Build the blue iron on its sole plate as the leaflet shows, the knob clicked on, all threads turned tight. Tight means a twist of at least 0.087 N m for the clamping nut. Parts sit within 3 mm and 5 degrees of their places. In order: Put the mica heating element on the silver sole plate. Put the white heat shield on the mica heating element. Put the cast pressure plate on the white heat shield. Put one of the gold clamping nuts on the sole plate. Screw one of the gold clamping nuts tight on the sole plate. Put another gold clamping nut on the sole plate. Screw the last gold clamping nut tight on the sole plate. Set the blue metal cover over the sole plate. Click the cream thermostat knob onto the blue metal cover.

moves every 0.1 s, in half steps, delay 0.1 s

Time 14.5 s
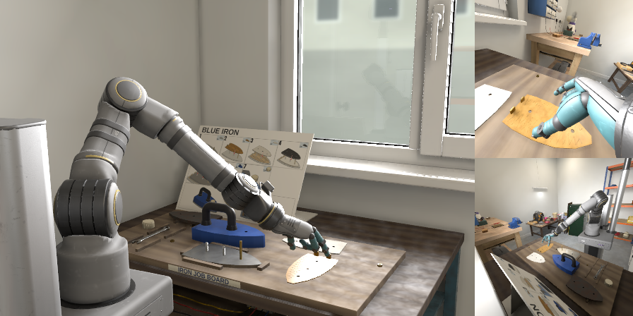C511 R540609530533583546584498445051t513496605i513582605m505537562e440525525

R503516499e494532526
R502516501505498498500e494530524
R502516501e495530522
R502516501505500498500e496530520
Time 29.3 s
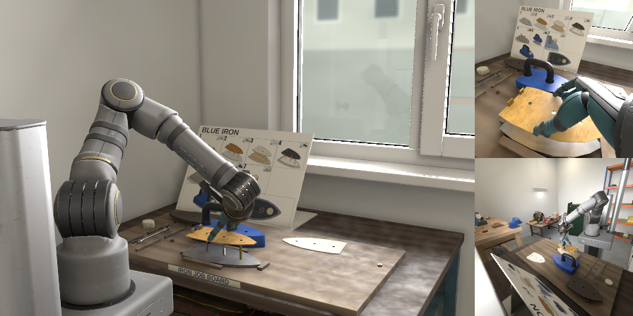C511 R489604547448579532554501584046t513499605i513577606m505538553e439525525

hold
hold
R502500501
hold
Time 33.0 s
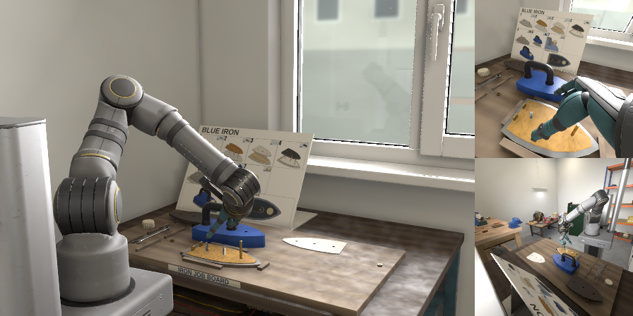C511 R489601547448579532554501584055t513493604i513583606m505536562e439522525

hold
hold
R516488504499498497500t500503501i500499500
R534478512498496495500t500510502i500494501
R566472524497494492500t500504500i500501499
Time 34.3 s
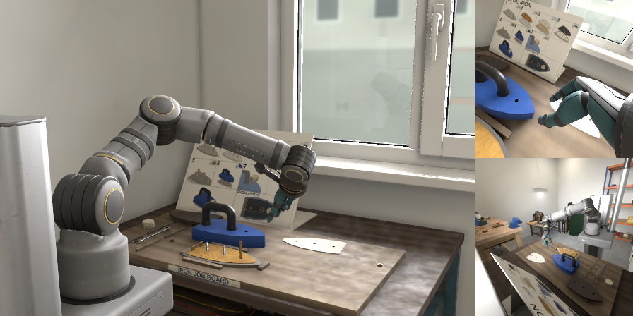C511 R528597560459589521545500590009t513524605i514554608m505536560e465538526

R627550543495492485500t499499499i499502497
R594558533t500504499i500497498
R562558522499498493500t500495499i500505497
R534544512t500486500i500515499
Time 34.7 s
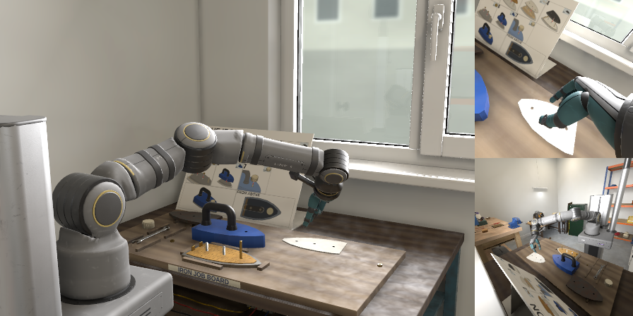C511 R547605566464592516540500591020t513516605i513562606m505536563e481552519

Rt500483499i500517499
Rt500487499i500513499
hold
Ri500503500
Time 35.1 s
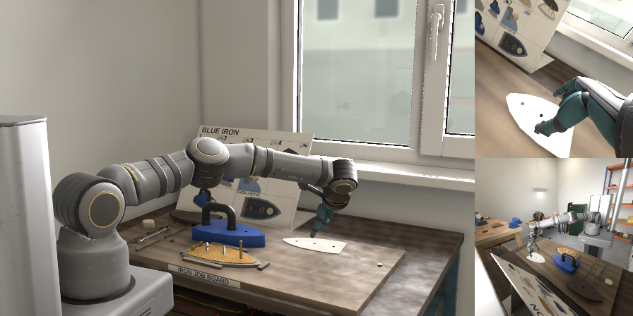C511 R550609567465592516541499591047t512499604i513580605m505536563e483555517

hold
R500500500
R500504500
R500508500
R500512500
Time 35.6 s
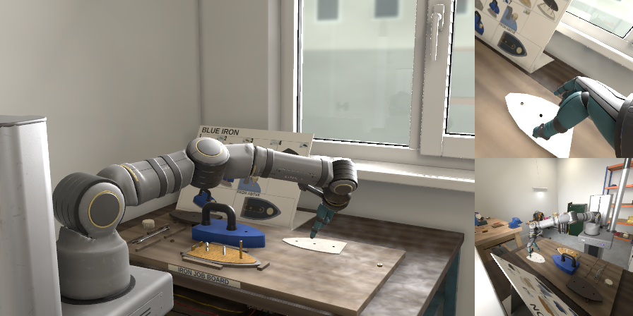C511 R550609567465592516541499591050t513497604i513582605m505536563e483555517

R500514500498500499500
R500516500
R498516499
R497516501e493510506
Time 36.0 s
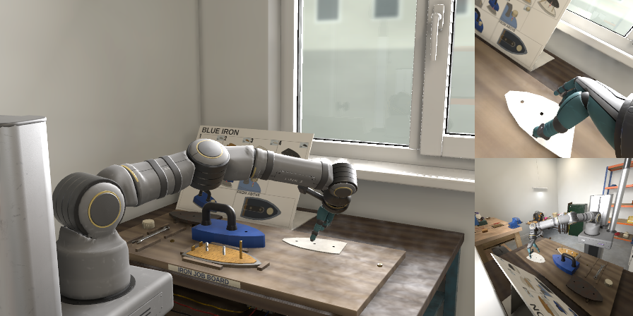C511 R550612567466593516541500591050t513497604i513582605m505536563e483556517

R498514499498502499500e492510509
R499514502
R500514500
R500514500
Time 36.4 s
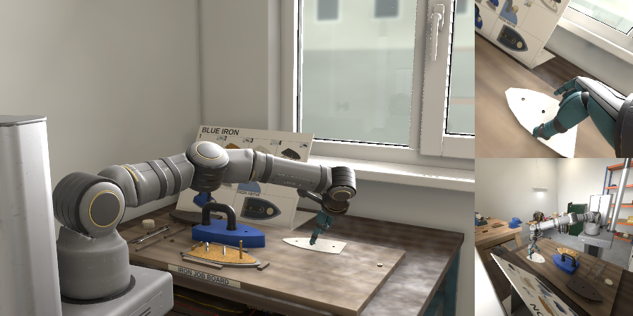C511 R550614567466593515541500591050t513497604i513582605m505536563e482558518

R500514500
R500516500
R500516500
R500516500
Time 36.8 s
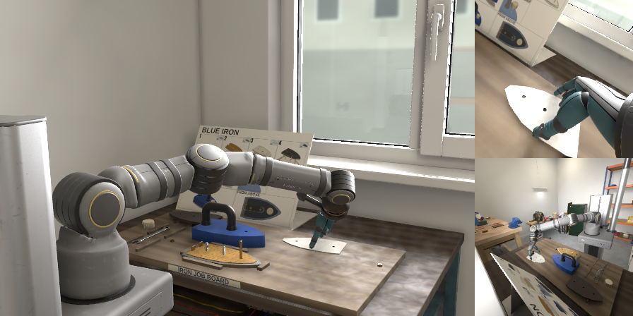C511 R550616567466593515541500591050t513497604i513582605m505536563e483559518

R500514500
R500500500t500500501
Ri500499500
hold
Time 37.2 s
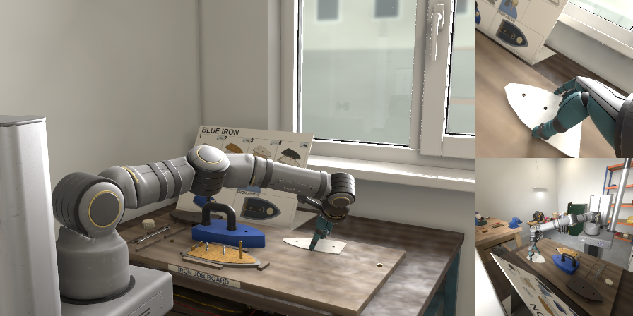C511 R550617567466593515541500591051t514497604i513583605m505536563e483559518

Rt499500500i500498500
hold
Rt499500500
hold
Rt498500500
R498502499i499499501
R498504499t498500499
hold
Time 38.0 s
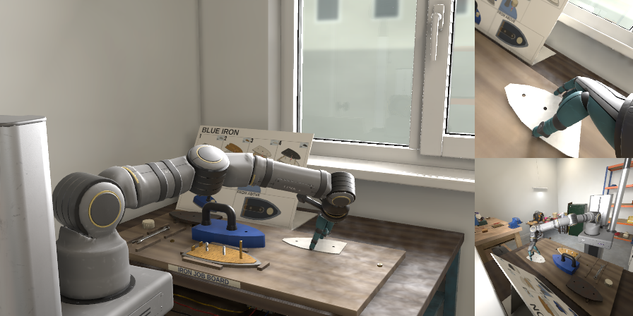C511 R550617567466593515542500591050t513497605i512582606m505536563e483559518

Rt499502500i500496501
Rt500506501i500492501m500500498
Rt500507501
Ri500492501m500500497
R498506499500500500500t500507501i500492501m500500497
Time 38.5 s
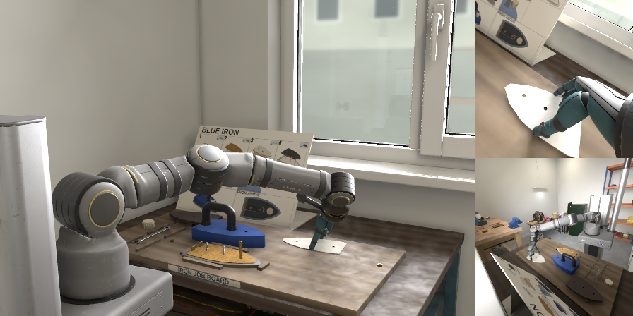C511 R550617567466593515542500591046t513499605i512580606m505536560e483559518

Rt500506501
Rt500503500i501495500m500500497
R499506502t499502500i500497500
Rt500501500i500499500
Rt499500500i500501500
Rt500502500i500498500m500500501
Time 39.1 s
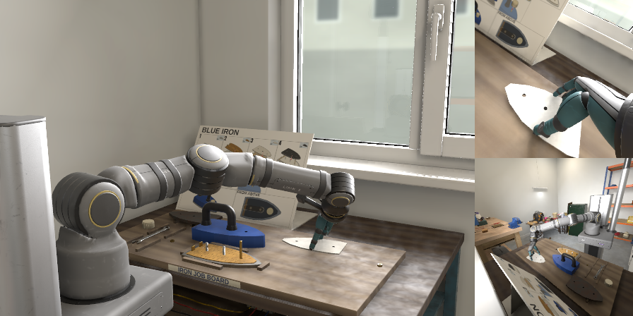C511 R550617567466593516542500591044t513500605i513577606m505536557e482559518

Rt500511501i500489501
R500504500t500519500i500482500
Rt500520500i501481500m500500499
Rt500521500i501481500
Rt500522500i501480499
R499502502t500523499i501479499m500501499
Rt500524499i501477499m500501499
Rt501525499i501476499
R497504501t501527499i501475498m500500499
hold
Rt501529498i501473497m500500499
Rt501530498i501472497m500500499
Rt501531498i502470497
Rt501532497i502469496m500500499
Rt501534497i502468496
hold
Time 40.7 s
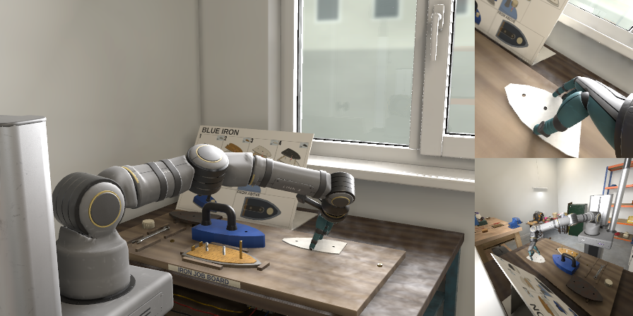C511 R550617567466593515542500591044t513500605i514577606m505537554e482559518

hold
R500502500
R500500500
R500498500
R500494500
R497484501
R496472500500504500500
R493464497500512500500
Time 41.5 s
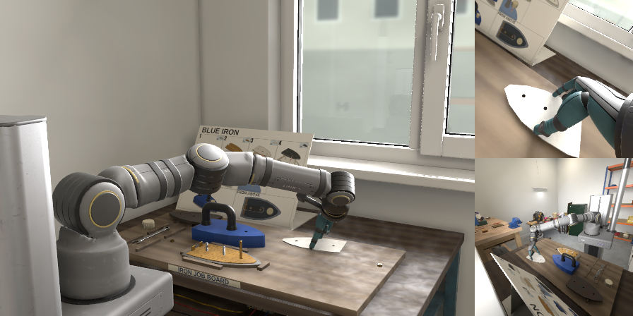C511 R549615567466593515542500591044t513500605i514577606m505537554e482558519

R489460495500522500500
R483462493500534500500
R476464490500542500500
R472466488500548500500e416440545
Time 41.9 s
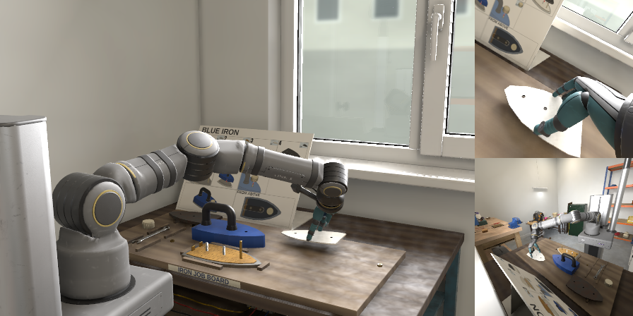C511 R548610567469593520555500584044t513500605i514577606m505537554e475550524

R469470487500552500500e413446541
R467472486500554500500e411452536
R467476486500554500500
R465478485500554500500
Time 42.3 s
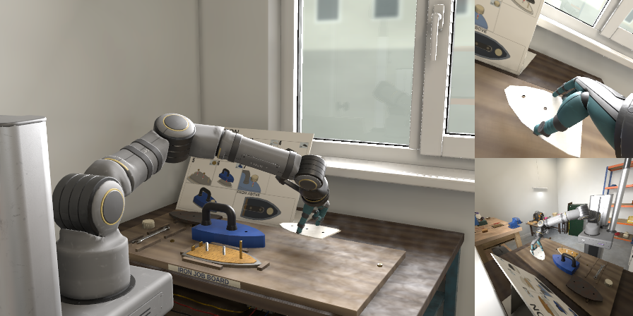C511 R543605565476593528575500566044t513500605i514577606m505537554e461542530

R464480487499554502500
R464482487497554501500
R464482487498554499500
R464484487498554499500e413482511
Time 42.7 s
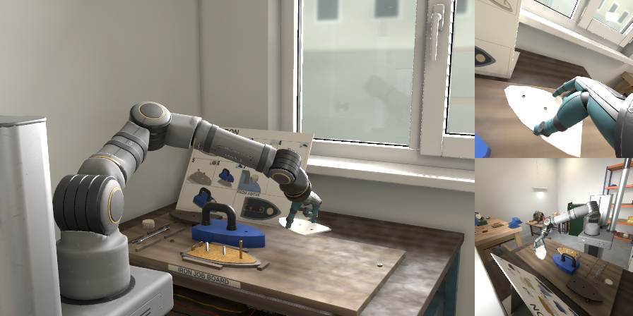C511 R538602563484593534591500542044t513500605i514577606m505537554e448536532

R465486485500554500500e414488509
R464488487500554500500
R462488486500554500500
R462488486500554500500
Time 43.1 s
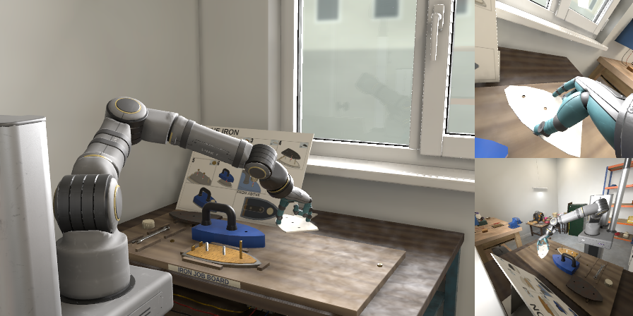C511 R533600561495593537599500514044t513500605i514577606m505537554e435534533

R462488486500554500500
R464490487500554500500e422528506
R464490487500554500500
R463492489500554500500
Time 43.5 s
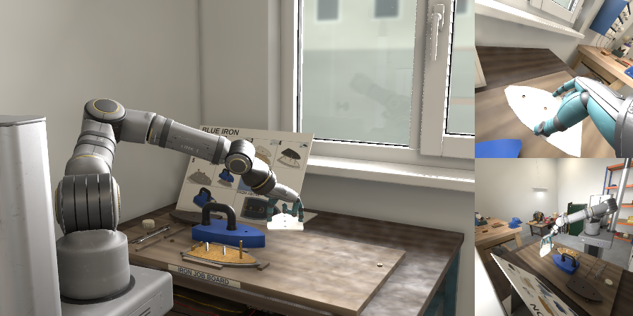C511 R527599559505593537599500486044t513500605i514577606m505537554e424537534

R463492489500556500500
R463492489501556498500
R463492489501556498500
R463494489500556500500
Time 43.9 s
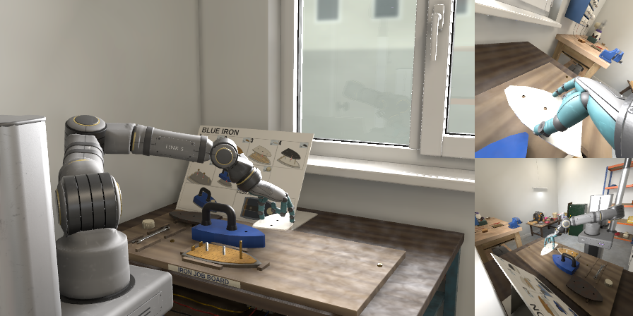C511 R522598558515593534591500459044t513500605i514577606m505537554e413547535

R463494489500556500500e466572503
R464496487500556500500e473568502
R464496487498556499500e482560501
R463496489500556500500e489548500
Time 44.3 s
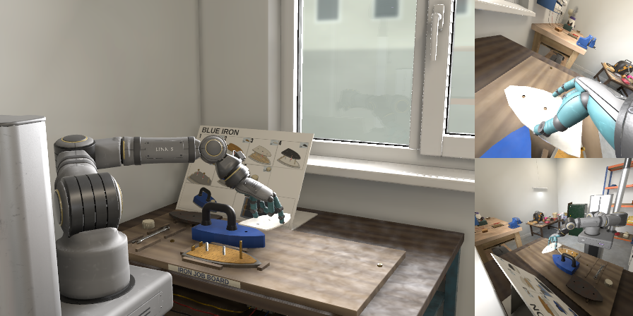C511 R516597556524593528576500435044t513500605i514577606m505537554e408557535

R463498489500554500500e495542502
R463496489500554500500
R463498489500554500500
R466500488500556500500
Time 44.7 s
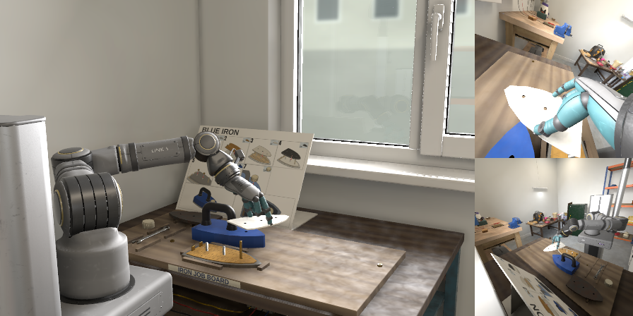C511 R511597554531593520554500416044t513500605i514577606m505537554e408563535

R466500488500556500500
R466500488500556500500
R465500490500554500500
R465500490499554502500e520508509
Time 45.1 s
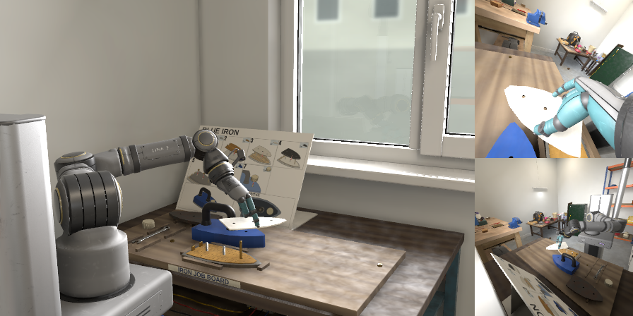C511 R505597552536593511528500404044t513500605i514577606m505537554e410564536

R465502490499554502500e523510508
R465502490499554502500
R467502490500554500500
R467504490500554500500
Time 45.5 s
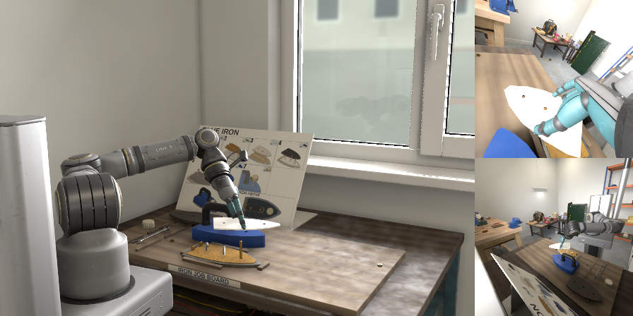C511 R500597550537593500500500400044t513500605i514577606m505537554e413566537

R467506490500554500500
R470506489499554502500
R470506489499554502500
R473508491499552502500
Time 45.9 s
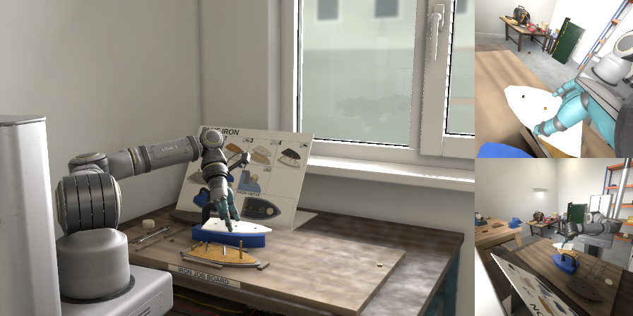C511 R495598548536593489471500404044t513500605i514577606m505537554e417565538

R475508492500546500500
R479512493500536500500
R481516494500526500500
R485516494
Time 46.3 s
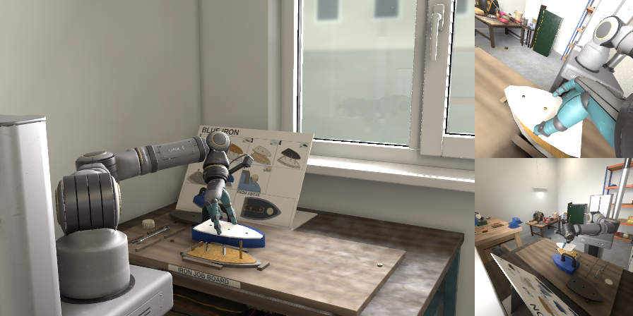C511 R491600547533593482452500412044t513500605i514577606m505537554e420565539

Re500442496
hold
hold
R500500500500500500500
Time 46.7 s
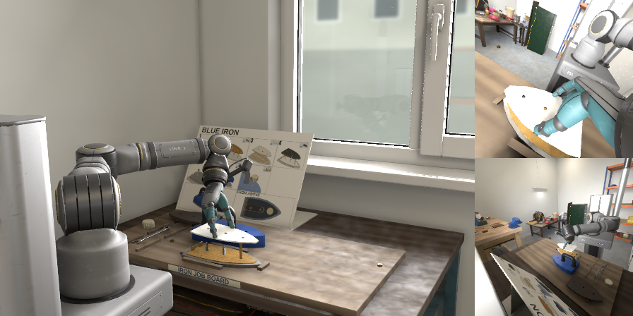C511 R490601546532593481449500414044t513500605i514577606m505537554e420558539

hold
hold
R496504500498502495500
R488508502495504491500
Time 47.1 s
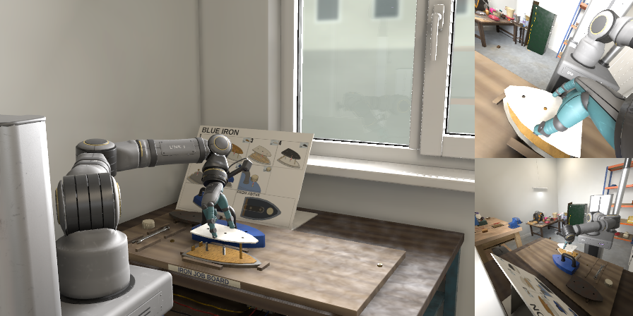C511 R490601546533593480449500414044t513500605i514577606m505537554e419558539

R488508502495502491500
R493506501496502494500
hold
hold
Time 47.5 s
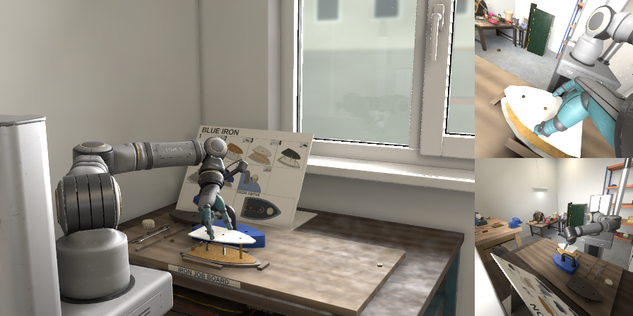C511 R488603547536591478447500415044t513500605i514577606m505537554e418559538

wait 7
R503498499
hold
hold
R503498499
hold
R503500499
R503500499
hold
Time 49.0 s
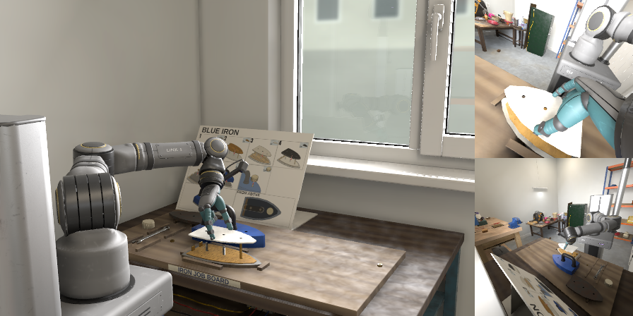C511 R489603546536591478447500415044t513500605i514577606m505537554e418559538

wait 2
R501504498e500508500
R501512498e498512499
R501514498e498516499
hold
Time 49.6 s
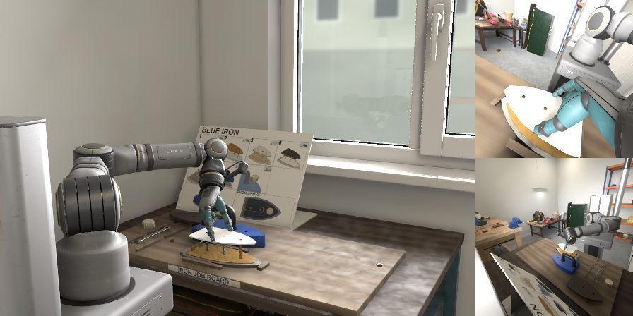C511 R489604546536591478447500415044t513500605i514577606m505537554e418561538

hold
hold
R502500501
hold
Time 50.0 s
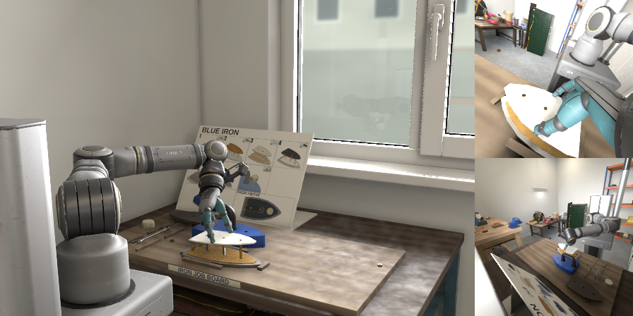C511 R489604546536591478447500415044t513500605i514577606m505537554e418561538

hold
hold
R501498498
R501490498e500492500
R501482498e500484500
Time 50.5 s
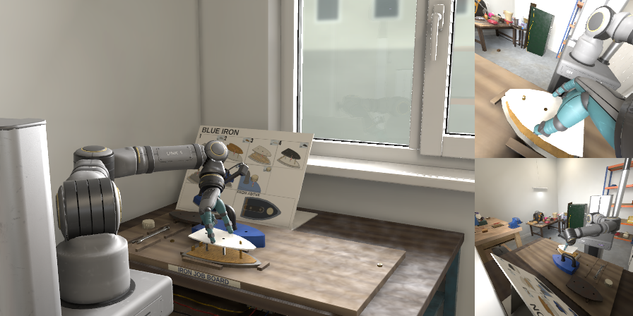C511 R489604546536591478447500415044t513500605i514577606m505537554e418561538

R502482501e500482500
hold
R502494501
hold
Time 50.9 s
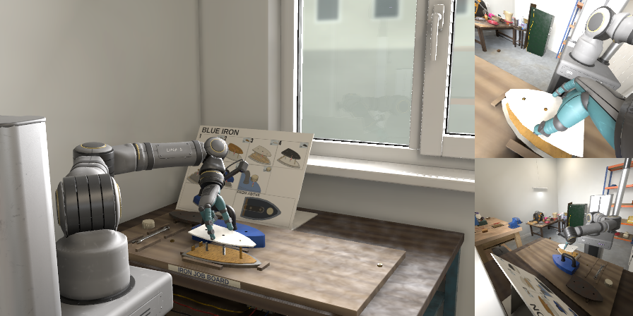C511 R489602546536591478447500415044t513500605i514577606m505537554e418559538

hold
hold
R500500500498500495500
R500500500495500491500
R498500499492502488500
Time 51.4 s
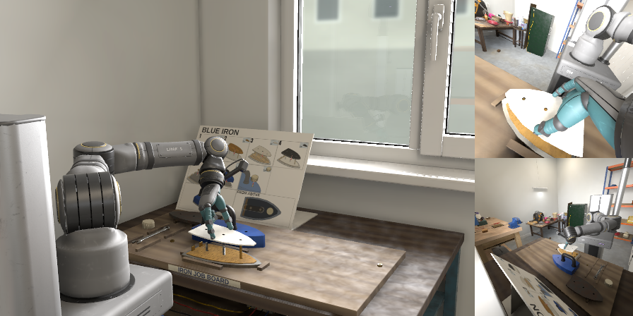C511 R489602546537590477447500415044t513500605i514577606m505537554e418559538

R500500500493502486500
R500500500
hold
hold
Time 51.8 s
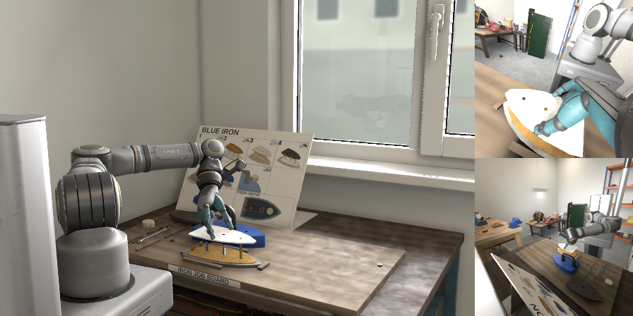C511 R489602546542587474447501415044t513500605i514577606m505537554e416561538

hold
hold
R500506500e500508500
R500512500e498516499
R500516500
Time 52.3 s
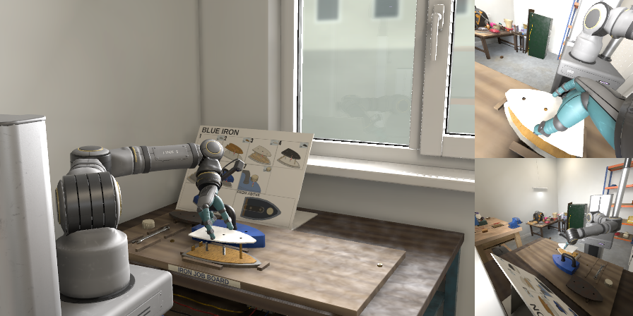C511 R489603546543587474447501415044t513500605i514577606m505537554e416562538

hold
hold
hold
hold
